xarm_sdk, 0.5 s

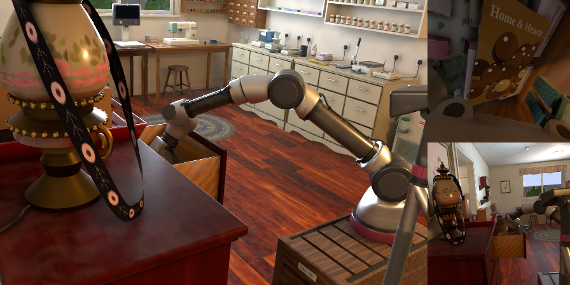R 822 496 921, 9 56 -82, 0 83 56, 112. Camera -382 1047 1579, 76 -53 -36, -55 -83 6
arm.set_servo_cartesian([821.7, 496.0, 921.1, 145.8, 4.3, 177.4])
arm.set_gripper_position(846)

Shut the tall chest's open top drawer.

arm.set_servo_cartesian([816.3, 451.0, 1007.5, 146.2, 2.6, 178.8])
arm.set_gripper_position(390)
